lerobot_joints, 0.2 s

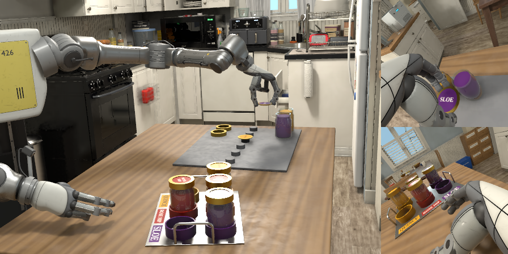R joints 43 33 -67 99 18 -21 109, 624 99 45, -12 88 -47, 99 14 0, 75, tips 11 5 134, 26 97 136, 7 97 136, -11 44 71. L joints -24 80 22 94 46 -76 73, 387 847 139, 1 2 -100, -25 -97 -2, 49, tips 13 -18 134, 26 -83 136, 7 -84 136, -11 -44 67. Torso joints 753. Base. Camera 1614 -245 484, -82 51 -25, 54 84 -6
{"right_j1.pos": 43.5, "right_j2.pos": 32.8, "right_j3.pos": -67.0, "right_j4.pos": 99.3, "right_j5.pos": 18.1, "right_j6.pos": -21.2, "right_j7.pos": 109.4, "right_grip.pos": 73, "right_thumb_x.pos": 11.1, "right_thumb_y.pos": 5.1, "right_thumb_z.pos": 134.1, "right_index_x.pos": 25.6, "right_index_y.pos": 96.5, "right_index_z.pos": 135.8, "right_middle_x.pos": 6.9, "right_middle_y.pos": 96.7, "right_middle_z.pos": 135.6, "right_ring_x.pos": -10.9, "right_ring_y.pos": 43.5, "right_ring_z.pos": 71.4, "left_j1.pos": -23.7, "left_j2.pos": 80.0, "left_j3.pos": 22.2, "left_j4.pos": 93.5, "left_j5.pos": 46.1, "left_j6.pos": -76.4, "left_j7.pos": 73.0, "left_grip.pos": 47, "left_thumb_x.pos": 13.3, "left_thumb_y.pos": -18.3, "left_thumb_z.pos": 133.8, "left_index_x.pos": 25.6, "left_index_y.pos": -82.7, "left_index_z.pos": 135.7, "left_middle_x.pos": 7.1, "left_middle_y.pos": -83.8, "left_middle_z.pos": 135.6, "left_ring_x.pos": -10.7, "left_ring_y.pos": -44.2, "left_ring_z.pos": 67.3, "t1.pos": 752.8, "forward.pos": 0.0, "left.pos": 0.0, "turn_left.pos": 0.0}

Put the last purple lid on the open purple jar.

{"right_j1.pos": 43.4, "right_j2.pos": 32.9, "right_j3.pos": -66.9, "right_j4.pos": 99.6, "right_j5.pos": 18.0, "right_j6.pos": -21.3, "right_j7.pos": 109.5, "right_grip.pos": 73, "right_thumb_x.pos": 11.0, "right_thumb_y.pos": 5.4, "right_thumb_z.pos": 134.1, "right_index_x.pos": 25.7, "right_index_y.pos": 96.3, "right_index_z.pos": 135.8, "right_middle_x.pos": 6.9, "right_middle_y.pos": 96.6, "right_middle_z.pos": 135.7, "right_ring_x.pos": -10.9, "right_ring_y.pos": 43.5, "right_ring_z.pos": 71.5, "left_j1.pos": -9.0, "left_j2.pos": 84.5, "left_j3.pos": 8.0, "left_j4.pos": 82.0, "left_j5.pos": 48.7, "left_j6.pos": -74.6, "left_j7.pos": 72.4, "left_grip.pos": 33, "left_thumb_x.pos": 13.2, "left_thumb_y.pos": -21.8, "left_thumb_z.pos": 133.4, "left_index_x.pos": 25.4, "left_index_y.pos": -80.6, "left_index_z.pos": 135.6, "left_middle_x.pos": 7.0, "left_middle_y.pos": -82.2, "left_middle_z.pos": 135.4, "left_ring_x.pos": -10.7, "left_ring_y.pos": -43.8, "left_ring_z.pos": 67.5, "t1.pos": 752.7, "forward.pos": 0.0, "left.pos": 0.0, "turn_left.pos": 0.0}
